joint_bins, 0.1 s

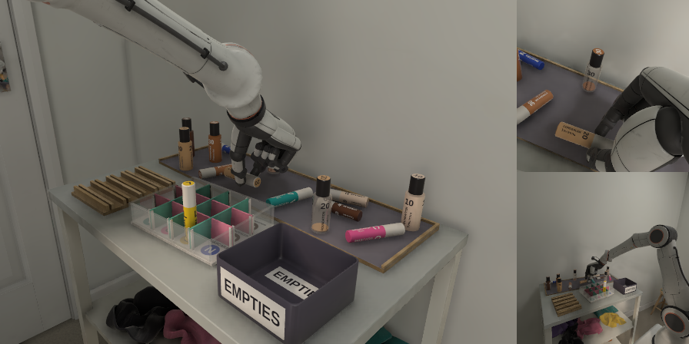R joints 1 16 103 25 28 -22, 721 81 861, 4 33 -94, 100 -9 1, 7, tips 21 46 176, 23 84 178, 10 64 89, -14 61 79, -31 59 72. Torso joints 348. Base. Camera 115 -455 1200, 71 60 -38, 65 -76 1

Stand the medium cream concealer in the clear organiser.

123 123 125 97 135 152 0 128 128 128 128 128 128 128 128 128 128 128 128 128 128 128 128 128 128 128
